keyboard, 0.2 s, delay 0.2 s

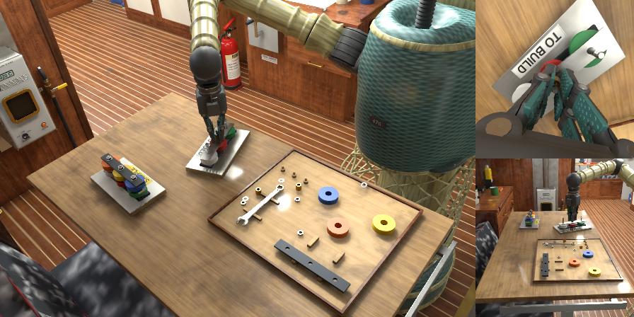R -129 727 985, 0 100 1, 99 0 15, 11. Camera 1653, -6 64 76, 100 9 0

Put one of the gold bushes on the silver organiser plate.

> f1 s1 x2
